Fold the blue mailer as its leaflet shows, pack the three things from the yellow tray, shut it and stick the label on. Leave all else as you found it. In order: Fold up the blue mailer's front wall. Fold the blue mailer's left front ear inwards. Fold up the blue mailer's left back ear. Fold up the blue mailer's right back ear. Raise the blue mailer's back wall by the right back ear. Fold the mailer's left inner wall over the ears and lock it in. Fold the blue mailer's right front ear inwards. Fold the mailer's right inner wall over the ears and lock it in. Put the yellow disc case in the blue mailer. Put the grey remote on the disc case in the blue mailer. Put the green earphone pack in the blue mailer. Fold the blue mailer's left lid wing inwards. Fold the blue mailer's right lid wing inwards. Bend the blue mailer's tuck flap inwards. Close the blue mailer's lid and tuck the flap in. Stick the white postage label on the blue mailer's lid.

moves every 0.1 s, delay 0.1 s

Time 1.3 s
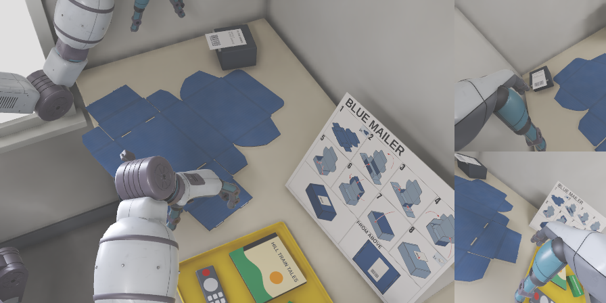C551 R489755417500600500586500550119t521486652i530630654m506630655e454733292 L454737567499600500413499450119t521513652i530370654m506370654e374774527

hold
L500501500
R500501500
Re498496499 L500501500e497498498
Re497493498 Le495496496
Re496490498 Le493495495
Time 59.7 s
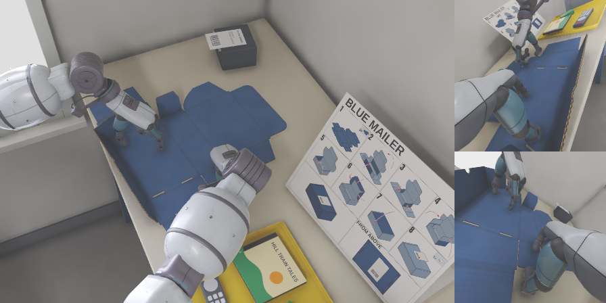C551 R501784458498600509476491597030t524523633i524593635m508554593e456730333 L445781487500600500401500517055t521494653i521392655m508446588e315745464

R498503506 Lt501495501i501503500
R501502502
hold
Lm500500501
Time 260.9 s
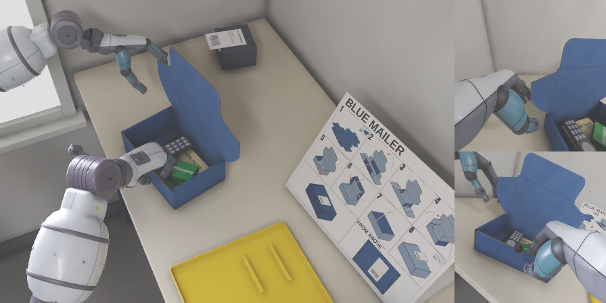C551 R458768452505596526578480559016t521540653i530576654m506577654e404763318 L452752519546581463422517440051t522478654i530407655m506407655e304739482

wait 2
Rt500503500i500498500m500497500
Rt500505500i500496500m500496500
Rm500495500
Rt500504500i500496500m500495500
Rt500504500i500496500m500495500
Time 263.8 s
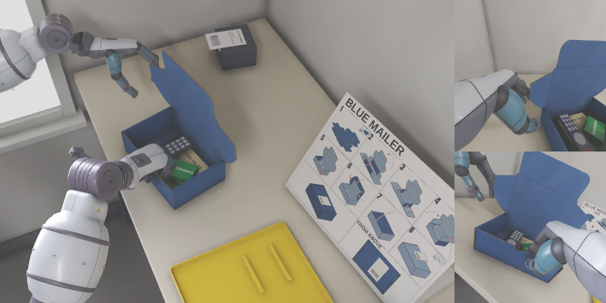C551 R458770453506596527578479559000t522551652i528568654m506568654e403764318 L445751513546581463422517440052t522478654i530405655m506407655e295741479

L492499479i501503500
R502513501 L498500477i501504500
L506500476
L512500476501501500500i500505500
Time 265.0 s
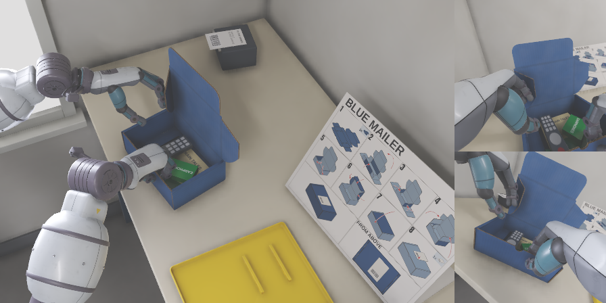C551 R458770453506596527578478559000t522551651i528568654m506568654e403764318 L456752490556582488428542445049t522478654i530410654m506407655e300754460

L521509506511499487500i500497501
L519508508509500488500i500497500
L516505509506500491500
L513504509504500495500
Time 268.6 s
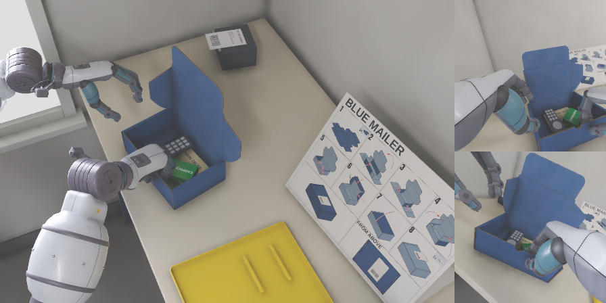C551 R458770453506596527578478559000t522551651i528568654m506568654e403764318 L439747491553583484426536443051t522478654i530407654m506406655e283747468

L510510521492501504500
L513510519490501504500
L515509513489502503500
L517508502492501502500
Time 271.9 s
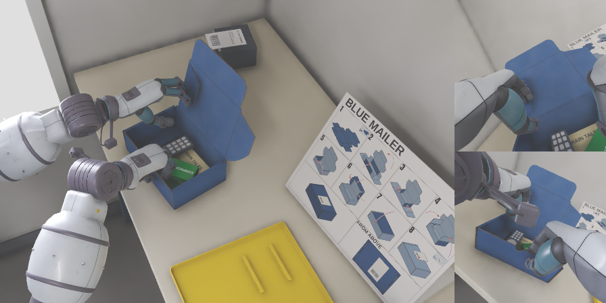C551 R458770453506596527578478559000t522552651i528569654m506568654e403764318 L470755493557576532440565454052t522478654i530408654m506403655e317763436

R501515500 L499502503499500501500m499499501
L494501503495502501500i500498501
L486499502491505501500m500500501
L478497502487507500500m500501500e467487540
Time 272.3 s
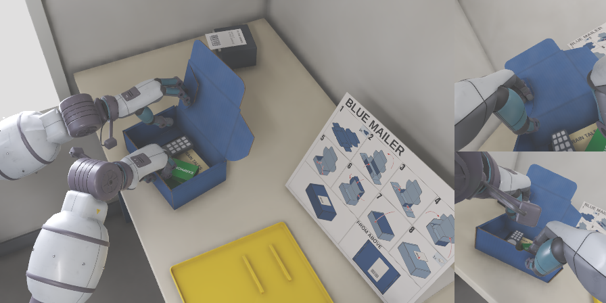C551 R458770453506596527578478559000t522552651i528569654m506568654e403764318 L467755493558577526438562452052t522478654i530406655m505404656e313762441

L471496502484509500500e459482547
L466493501482509501500i500500499m500502499
L463492499483509502500m500502499
L462490497484507503500m500502499
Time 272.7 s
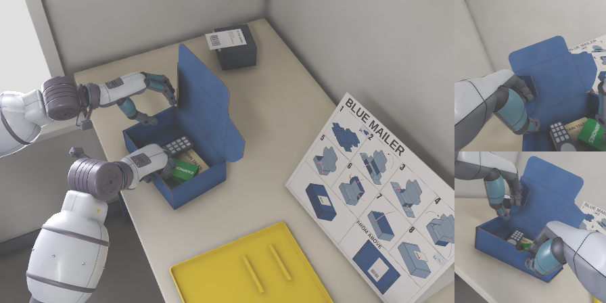C551 R458770453506596527578478559000t522552651i528569654m506568654e403764318 L454752492559581503432551447051t522478654i530407654m505405655e296755457

L462490496486505505500
L467490496489503505500
L476492497493502504500
L487497498495502503500
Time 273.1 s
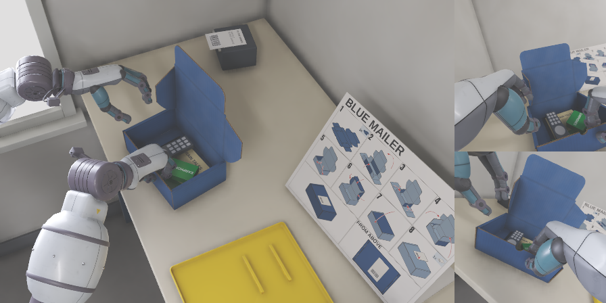C551 R458770453506596527578478559000t522552651i528569654m506568654e403764318 L440748490555583488428540444051t522478654i530407654m505406655e284749466

L496499500
hold
hold
hold
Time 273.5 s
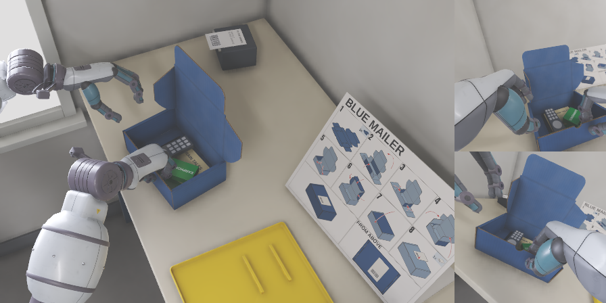C551 R458770453506596527578478559000t522552651i528569654m506568654e403764318 L439747489554583486426538444051t522478654i530407654m505406655e282747467

R501514500t501512496i501491497m500495498 Lt500496500i500502501m500504500
R501513500t500499500i500499500m500499500 Lt500492500i500506501m500508500
R501508501i500501500m500501500 Lt500489500i500509501m500510500
R501502501 L501502500500500501500t499488500i500511500m500511500
R501487501t500499500i500500499m500501500 L502502495501499503500t499490500m500506500
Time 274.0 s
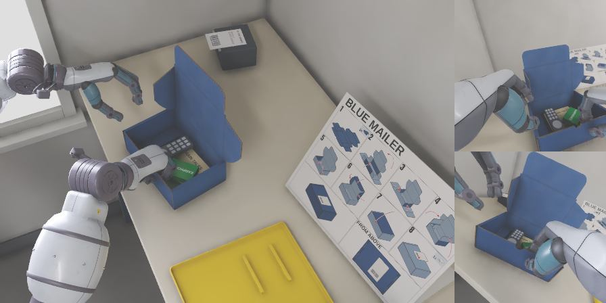C551 R458771453505596526578479559000t522550652i529570654m505569654e403764318 L439747490553583485426537444034t522469654i530414655m505415655e282748467

R503478498i500501500m500501500 L504505486502499505500t500496500i500507500m500506500
R509472492501500500500t500496500i499505500m500505500 L508511473504498510500t500500499i500502499m500501499
R517471486502500501500t500489500i500509500m500509499 L512516464505497514500t501495498i500506498m500504499
R527473480504499503500t499482501i501512500m500512500 L515519460506497516500t500498500i500502500m500502500
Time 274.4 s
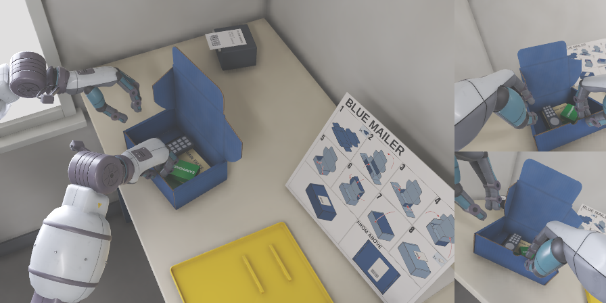C551 R462760451506596528578478559009t522545652i528575654m505574654e407762319 L442751481543590491424531443020t521462653i530422654m506421654e291751463

R536478475505499504500t499484501i501512500m500512500e524490479 L514522463505497516500t500496500i500503500m500501500
R543483470506499504500t500487501i501512501m500512501e525489471 L510525472504497512500t501491498i500506499m500503499
R546486469507499504500t500490500i501511500m500511500e524488469 L506527482503498508500t500501500i500499500m501500500
R547488469507499505500t500493500i501506500 L501530491i500498501m500500501
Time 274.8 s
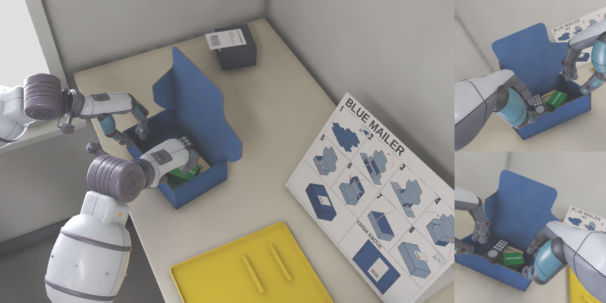C551 R476752441501594534578478558039t521529653i529589655m505588654e417758309 L445758470529596498422523442010t522456652i530427654m506424654e302756457

R547488472507499505500i500503500 L500528497m500499501
R548491480507499506500 L499522500i500499500
R547497491507498507500 L500516500
R545502508507498508500 L500508500
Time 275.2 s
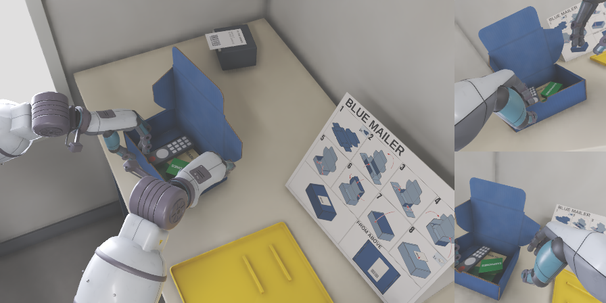C551 R497747432491589545579479558049t521523653i530593655m505593654e427752302 L445768469527596499421521442017t522461653i530424654m506423655e300757454

R540506521506498509500 L500504500
R530508529506499509500
R520507529506499507500
R509507524504499505500
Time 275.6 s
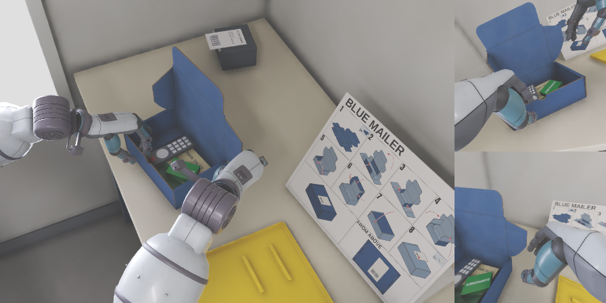C551 R509748440481584551579483558050t521523653i530593655m505593654e435749312 L446769469527596499421521442017t522461653i530423654m506423655e300757454

R502504517503500503500
R499503509
hold
hold
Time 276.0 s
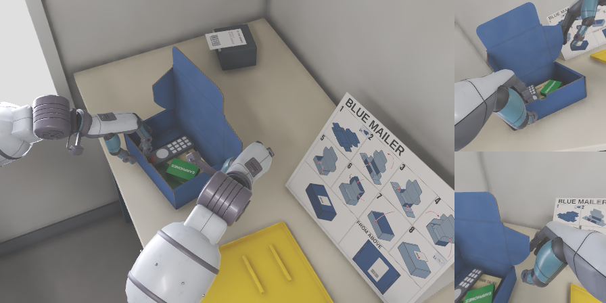C551 R510750447477581554580484558050t521523653i530593655m505593654e435749316 L445769469527596499421521442017t522461653i530423654m506423655e300757454

hold
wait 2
L499500499
L498500499
hold
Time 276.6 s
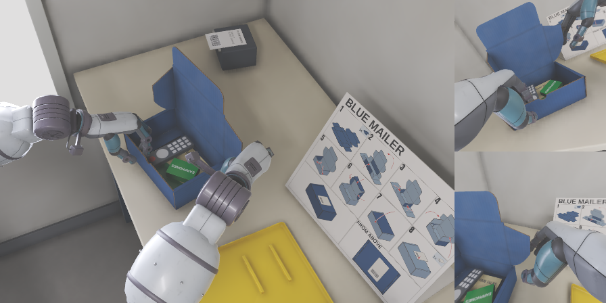C551 R510750447477581554580484558050t521523653i530593655m505593654e435749316 L445769469527596499421521442017t522461653i530423654m506423655e299757454

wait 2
Lt500498500i500502500m500503500
Lt500495500i500504500m500506500
hold
R500501500 Lt500496500i500499500m500501499
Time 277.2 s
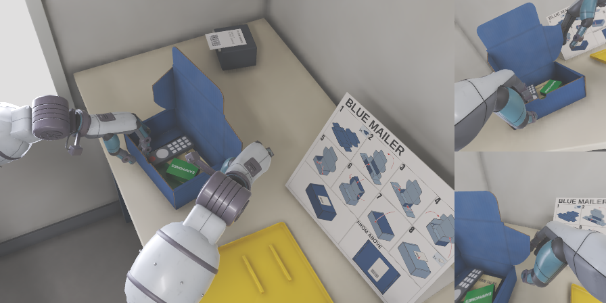C551 R510750447477581554580484558050t521523653i530593655m505593654e435749316 L445769469527596499421521442012t522458653i530425655m506427655e299757454

Lt500496500i500498500m500499499
hold
Lt500496500
Lt500496500
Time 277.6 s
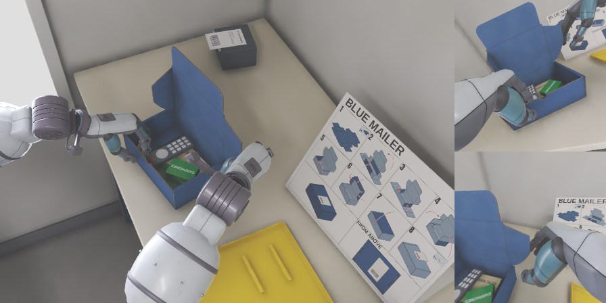C551 R510750447477581554580484558050t521523653i530593655m505593654e435749316 L445769469527596498421521442008t522453653i530424655m506426654e299757454

hold
Lt500496500
Lt500496499i500504499m500502500
Lt499501500i500501500m500500501
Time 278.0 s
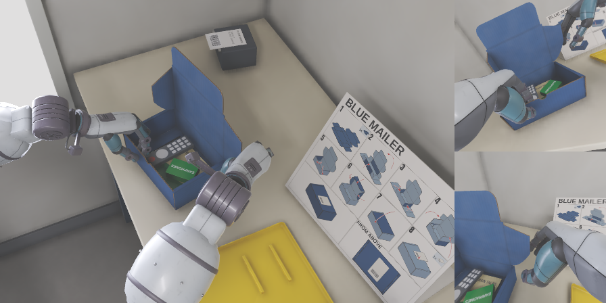C551 R510750447477581554580484558050t521523653i530593655m505593654e435749316 L445769469527596498421521442002t522448653i530426654m506427654e299757454

L500502500t499500500i500504500m500503500
L500504500t500497499i500502499m500501499
L500507499t502485495i499509497m500505498
L500508499t503476490i499515494m501508496
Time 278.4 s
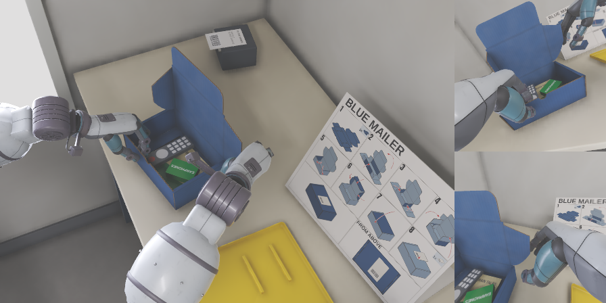C551 R510750447477581554580484558050t521523653i530593655m505593654e435749316 L445770468527596499421521442000t522446652i530427654m506428654e299757454

L500509500t503475489i499516494m501509496
L500510500
L500512500
Lt503478490
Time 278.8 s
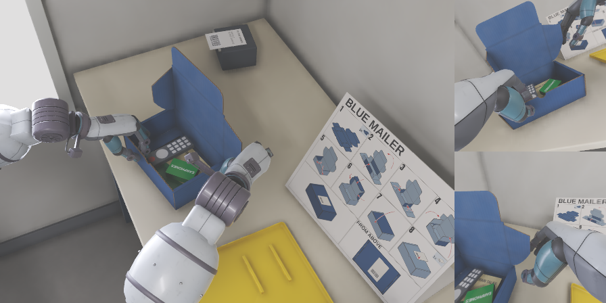C551 R510750446477581554580484558050t521523653i530593655m505593654e434749316 L445771468528596499421522442000t522445651i529427654m506428654e298757453

L501513500t503477490
R501500501
L501513500
hold
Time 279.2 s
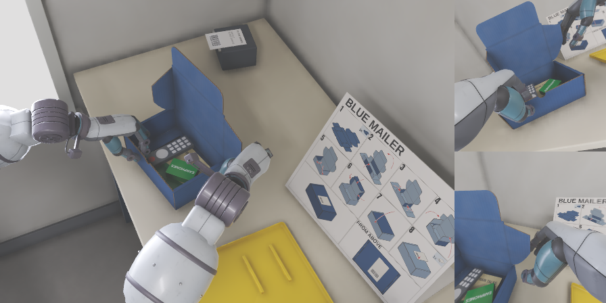C551 R509750446477581554580484558050t521523653i530593655m505593654e434749316 L445771468528596499421523442000t522444651i529427654m506428654e298757453

L501513501
L502513501
L502513502
L503513502
hold
L503513502
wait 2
R500501501500499500500
R497501500
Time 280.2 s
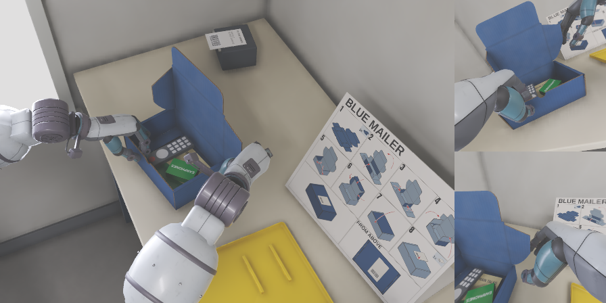C551 R509750446477581554580484558050t521523653i530593655m505593654e434749315 L445771468528596499421522442000t522444651i529427654m506428654e298757453

R492501497500499500500
R488501495500499500500
R485502491
R482501490
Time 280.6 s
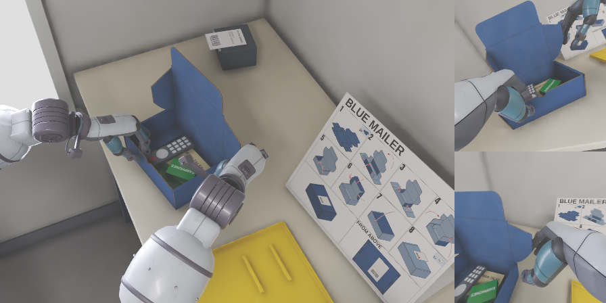C551 R505750444477581554579483559050t521523653i530594655m505593654e432751312 L445771468528596499421522442000t522444651i529427654m506428654e298757453

R479501490
R478500493i501498500
R477501499i501496499
R477501506
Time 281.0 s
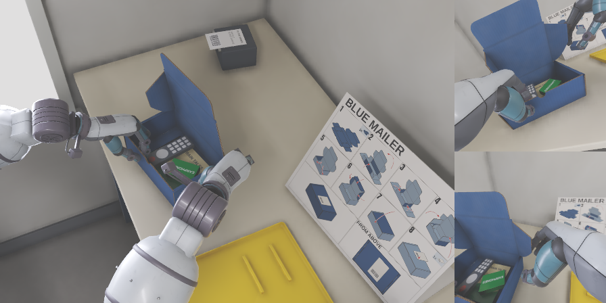C551 R495749440477581554579483559051t521523653i530596655m505593654e426753307 L445771468528596499421522442000t522444651i529427654m506428654e298757453

R478502513i500495499
R480502519500499499500
R482503523499500496500i501496500
R484504526499501492500
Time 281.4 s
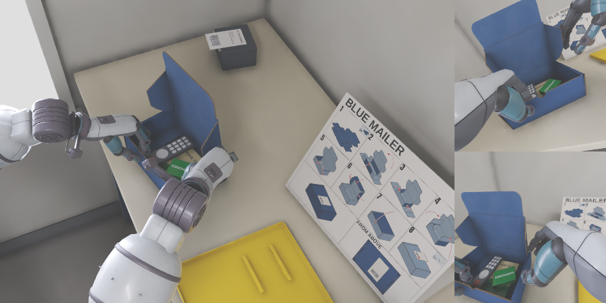C551 R487750446479582553579481559049t521523653i530592654m505593654e422756310 L445771468528596499421522442000t522444651i529427654m506428654e298757453

R485505527498502488500 L502514502
R487505528497502486500
R492505528496503485500
R497504528494504486500i500501500
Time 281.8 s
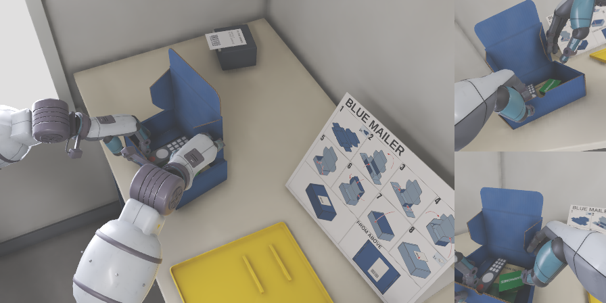C551 R482751456496586551576469557048t521523653i530590654m505593654e416759318 L445771468528596499421523442000t522444651i529427654m506428654e298757453

R503504528492505487500i500502501e501498527
R508503528490506487500i500503501e515492526
R513502525488506488500i500503501e519489527
R514503523487506490500i500503500e521487528
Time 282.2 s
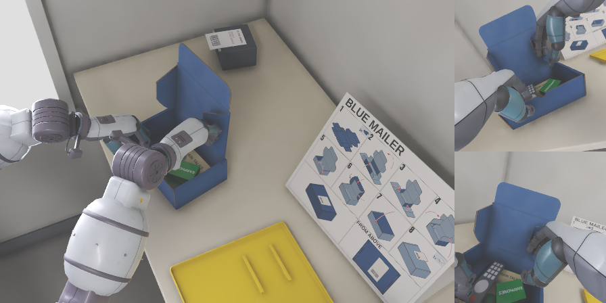C551 R485752465516591539575463555049t521523653i530592655m505592654e419757329 L445771469528596499421523442000t522444651i529427654m506428654e298757453

R513501519489505492500i500501500m501501501e521486522
R511501513491504494500m501503501e519488515 L502515501
R507502507495502496500e512493508
R505502504m500505501
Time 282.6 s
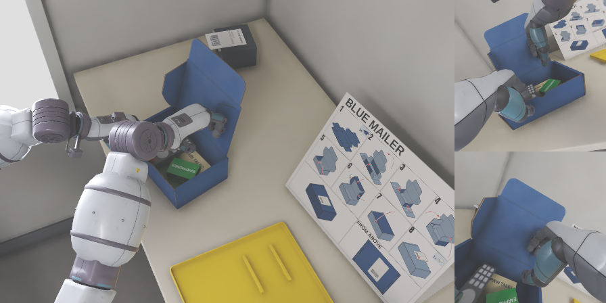C551 R489751469526593526575463555048t521523653i530593655m506590654e426753336 L445771469528596499422523442000t522444651i529427654m506428654e299757453

R504502503499500500500m500505501
Ri499500499m500506501
hold
Rm500506501
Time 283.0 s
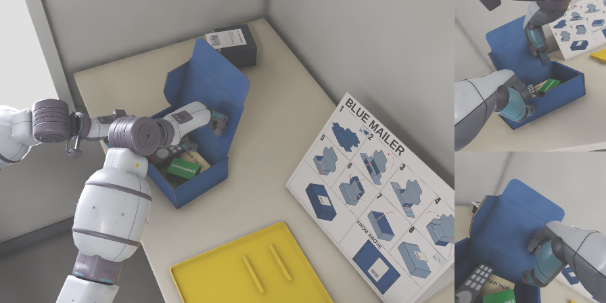C551 R489751470527593526575463555049t521523653i530593654m506591654e426752336 L445771469528596499422523442000t522444651i529427654m506428654e299758453

Rm500506501
Rm500506501
Rm500506501
R503502501500499501500
R502502498502498502500
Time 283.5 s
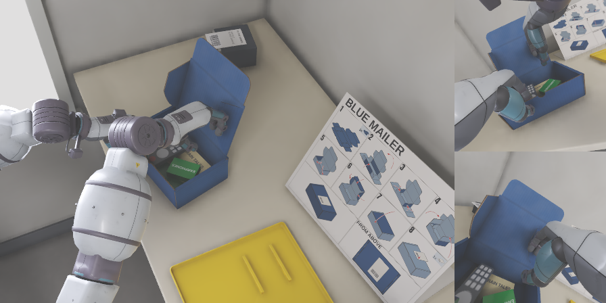C551 R489751470527593526575463555050t521523653i529593654m506593655e426752336 L445771469528596499422523442000t522444651i529427654m506428654e299758453

R501502493504497504500
R498502486508496507500
R497500479511494509500
R495500473513493510500m500501500
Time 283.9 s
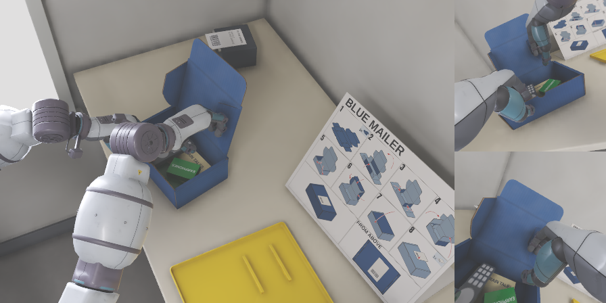C551 R487751466520592534574463556051t521523653i529593654m506596655e425754327 L445771469528596499421523442000t522444651i529427654m506428653e299758453

R494498470513493511500
R491497468512494510500i501501501m500498500
R489494466510495508500m500497500
R487494466506496505500m500497499
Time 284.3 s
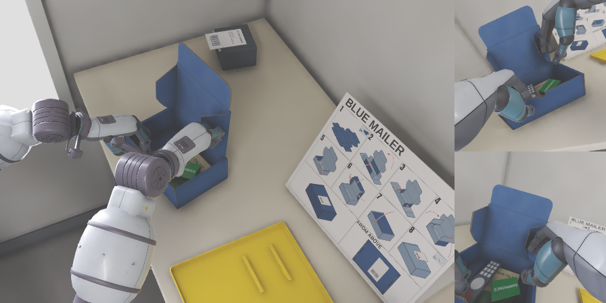C551 R482749452504586552574463556051t521523653i530594655m506596655e423755308 L445771469528596499421523442000t522444651i529427654m506428654e298758453

R488493469503498503500
R491495477501499502500
R494497485
R498500494
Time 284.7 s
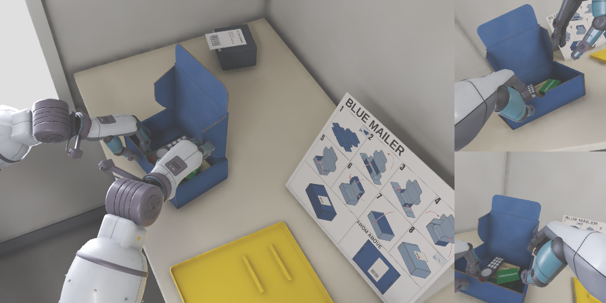C551 R477746442501584554574463556050t521523653i530594655m506594654e421755297 L445771469528596499422523442000t522444651i529427654m506428654e298758453

R500502499
hold
hold
hold
